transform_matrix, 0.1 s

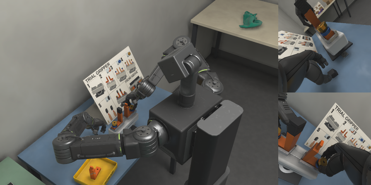R 437 -59 903, -2 1 -100, 100 3 -2, 19, tips 12 24 104, 20 56 105, 5 55 104, -8 34 51, -17 33 46. L 480 139 813, 0 0 -100, -17 98 0, 27, tips 12 -20 104, 20 -59 106, 5 -59 105, -8 -34 55, -18 -33 50. Base. Camera -456 753 2035, 55 -53 -65, -70 -71 -1
right matrix: -0.029 0.999 -0.017 0.437 1.000 0.029 0.007 -0.059 0.007 -0.017 -1.000 0.903; gripper: 0.019; thumb: 0.012 0.024 0.104; index: 0.020 0.056 0.105; middle: 0.005 0.055 0.104; ring: -0.008 0.034 0.051; little: -0.017 0.033 0.046
left matrix: -0.985 -0.173 0.005 0.480 -0.173 0.985 -0.001 0.139 -0.005 -0.002 -1.000 0.813; gripper: 0.027; thumb: 0.012 -0.020 0.104; index: 0.020 -0.059 0.106; middle: 0.005 -0.059 0.105; ring: -0.008 -0.034 0.055; little: -0.018 -0.033 0.050
base: 0.000 0.000 0.000

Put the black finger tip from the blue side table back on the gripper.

right matrix: 0.527 0.850 -0.003 0.437 0.850 -0.527 0.000 -0.058 -0.002 -0.003 -1.000 0.903; gripper: 0.004; thumb: 0.015 0.038 0.100; index: 0.019 0.049 0.103; middle: 0.005 0.049 0.102; ring: -0.008 0.034 0.049; little: -0.017 0.033 0.045
left matrix: -0.985 -0.173 0.005 0.480 -0.173 0.985 -0.003 0.139 -0.004 -0.003 -1.000 0.813; little: -0.018 -0.033 0.051
